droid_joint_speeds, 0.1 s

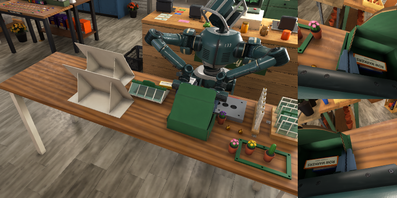R joints 115 34 -129 125 -148 70 116, 526 -148 132, 84 -5 -54, -8 -100 -2, 2. L joints 115 21 -127 117 -144 66 117, 539 68 130, 84 -5 -54, -5 -100 1, 2. Torso joints 360. Base. Camera 1557 82 960, -73 -29 -62, -37 93 0

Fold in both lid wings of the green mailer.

[-0.06, -0.06, -0.01, 0.02, -0.12, 0.14, 0.10, 1.00, -0.06, 0.00, -0.03, 0.05, -0.18, 0.10, 0.12, 1.00, -0.001, 0.000, 0.000, 0.00]
